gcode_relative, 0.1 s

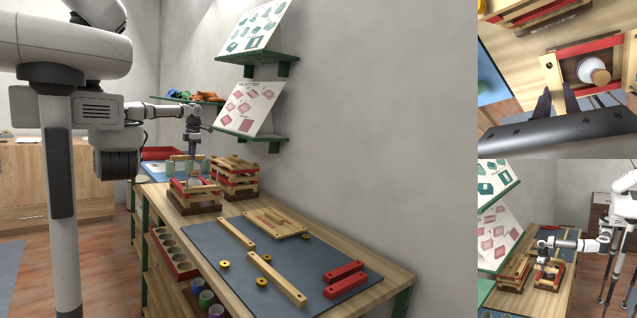R 644 419 203, 0 0 -100, -9 -100 0, 23. Base. Camera 116 -753 490, 55 80 -21, 83 -55 9

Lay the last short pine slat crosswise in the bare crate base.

G91 G1 X0.1 Y0.1 Z-2.0 A0.0 B0.0 C0.0 S13.9
